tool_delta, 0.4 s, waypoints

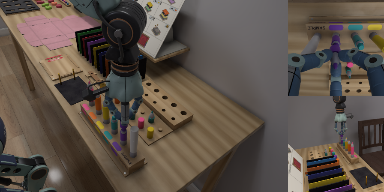R -27 416 403, -1 100 0, -12 0 99, 10, tips 0 -14 145, 10 6 144, -11 6 144. Base. Camera 559, 4 64 76, 100 -6 0

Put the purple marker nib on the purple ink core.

R500500516500500500502t500522487i475485480m526485480 B500500500
